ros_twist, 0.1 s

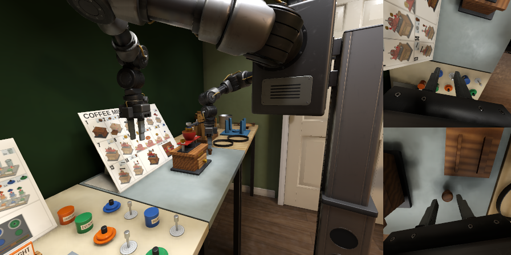R 490 -186 907, 0 0 -100, 43 -90 0, 44. L 508 310 1074, 0 0 -100, -98 -18 0, 34. Base. Camera -34 698 1227, 58 -79 -19, -81 -59 -4

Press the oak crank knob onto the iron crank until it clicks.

right_twist: {linear: {x: 0.000, y: 0.000, z: 0.000}, angular: {x: 0.00, y: 0.00, z: 0.00}}
right_gripper: {position: 0.044}
left_twist: {linear: {x: 0.000, y: 0.000, z: 0.000}, angular: {x: 0.00, y: 0.00, z: 0.00}}
left_gripper: {position: 0.034}
cmd_vel: {linear: {x: 0.000, y: 0.000}, angular: {z: 0.00}}
